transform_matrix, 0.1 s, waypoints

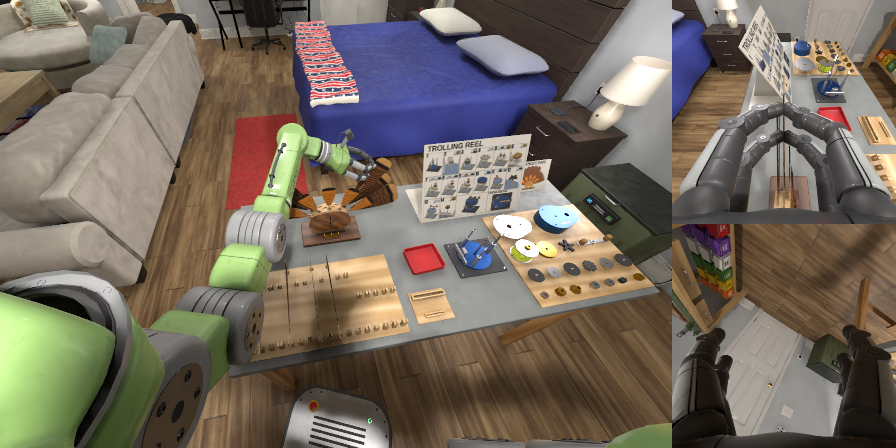R 180 -760 276, 11 -63 -77, 63 64 -44, 126, tips 18 -74 147, 18 74 147, -18 74 147, -18 -74 147. L 743 43 279, 32 -81 -49, -93 -36 -2, 0, tips 19 4 146, 18 -7 146, -18 -6 146, -18 5 145. Base. Head 12 52. Camera 107 14 803, 60 13 -79, 21 -98 0
right matrix: -0.767 0.632 0.113 0.180 0.435 0.641 -0.632 -0.760 -0.472 -0.436 -0.766 0.276; gripper: 0.126; thumb: 0.018 -0.074 0.147; index: 0.018 0.074 0.147; middle: -0.018 0.074 0.147; ring: -0.018 -0.074 0.147
left matrix: 0.164 -0.931 0.325 0.743 -0.460 -0.363 -0.810 0.043 0.872 -0.017 -0.488 0.279; gripper: 0.000; thumb: 0.019 0.004 0.146; index: 0.018 -0.007 0.146; middle: -0.018 -0.006 0.146; ring: -0.018 0.005 0.145
base: 0.000 0.000 0.000
head: 0.208 0.906

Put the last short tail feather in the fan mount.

right matrix: -0.766 0.632 0.113 0.180 0.435 0.641 -0.632 -0.761 -0.472 -0.435 -0.766 0.276
left matrix: 0.164 -0.933 0.321 0.741 -0.464 -0.360 -0.809 0.047 0.870 -0.017 -0.492 0.273; thumb: 0.018 -0.027 0.123; index: 0.018 0.037 0.108; middle: -0.018 0.038 0.108; ring: -0.018 -0.036 0.113
head: 0.190 0.905
